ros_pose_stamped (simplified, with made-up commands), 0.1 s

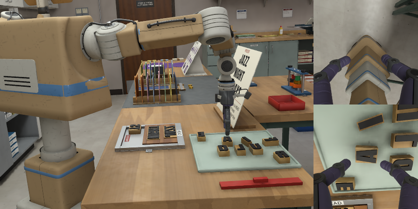R 356 -509 67, 0 0 -100, -91 -41 0, 54, tips 0 -36 146, 0 35 146. L 299 298 117, 0 1 -100, 71 -70 0, 56, tips 0 37 146, 0 -36 147. Base. Camera -759 -905 467, 82 51 -25, 52 -86 -6
right_pose: {position: {x: 0.3556, y: -0.5089, z: 0.0672}, orientation: {x: -0.838, y: 0.545, z: 0.001, w: 0.000}}
right_gripper: {position: 0.0537}
right_thumb: {thumb_x: 0.0000, thumb_y: -0.0357, thumb_z: 0.1457}
right_index: {index_x: 0.0000, index_y: 0.0346, index_z: 0.1464}
left_pose: {position: {x: 0.2988, y: 0.2982, z: 0.1174}, orientation: {x: -0.922, y: -0.386, z: -0.003, w: 0.003}}
left_gripper: {position: 0.0558}
left_thumb: {thumb_x: 0.0000, thumb_y: 0.0366, thumb_z: 0.1458}
left_index: {index_x: 0.0000, index_y: -0.0358, index_z: 0.1465}
base: {forward: 0.0000, left: 0.0000, turn_left: 0.000}

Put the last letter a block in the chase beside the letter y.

right_pose: {position: {x: 0.3557, y: -0.5091, z: 0.0615}, orientation: {x: -0.838, y: 0.545, z: 0.001, w: 0.000}}
right_gripper: {position: 0.0540}
right_thumb: {thumb_x: 0.0000, thumb_y: -0.0358, thumb_z: 0.1457}
right_index: {index_x: 0.0000, index_y: 0.0344, index_z: 0.1465}
left_pose: {position: {x: 0.2987, y: 0.2983, z: 0.1174}, orientation: {x: -0.922, y: -0.386, z: -0.003, w: 0.003}}
left_gripper: {position: 0.0560}
left_thumb: {thumb_x: 0.0000, thumb_y: 0.0365, thumb_z: 0.1462}
left_index: {index_x: 0.0000, index_y: -0.0362, index_z: 0.1466}
base: {forward: -0.0002, left: -0.0001, turn_left: 0.000}
